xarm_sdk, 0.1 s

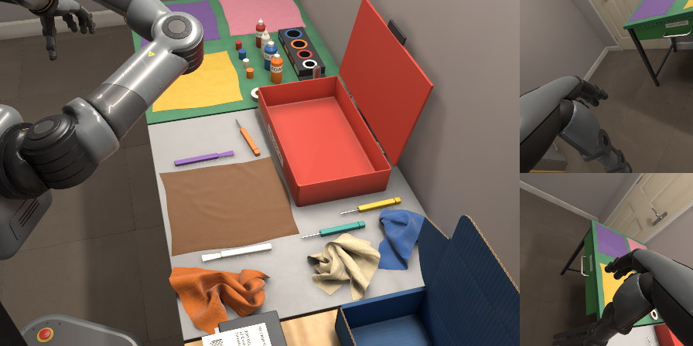R 505 31 257, 0 0 -100, 100 0 0, 96, tips 17 -13 122, 29 106 124, 6 107 125, -18 107 121. L 431 458 192, 0 0 -100, -100 0 0, 96, tips 17 13 122, 29 -106 123, 6 -107 125, -18 -107 121. Base. Camera -450 -701 971, 67 18 -72, 27 -96 1
right.set_servo_cartesian([504.7, 30.8, 256.7, -180.0, 0.0, 90.0])
right.set_gripper_position(850)
right.move_thumb(16.8, -12.7, 121.9)
right.move_index(29.1, 105.9, 123.5)
right.move_middle(5.6, 107.0, 124.6)
right.move_ring(-18.0, 106.8, 121.1)
left.set_servo_cartesian([431.1, 458.4, 191.9, 180.0, 0.0, -90.0])
left.set_gripper_position(850)
left.move_thumb(16.9, 12.7, 121.9)
left.move_index(29.1, -106.1, 123.5)
left.move_middle(5.6, -107.0, 124.6)
left.move_ring(-18.0, -107.0, 121.0)
base.move(0.0, 0.0, 0.0)

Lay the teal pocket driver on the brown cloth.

right.set_servo_cartesian([504.3, 31.0, 256.7, -180.0, 0.0, 90.0])
left.set_servo_cartesian([431.2, 458.9, 192.1, 180.0, 0.0, -90.0])
base.move(51.8, 0.0, 0.0)
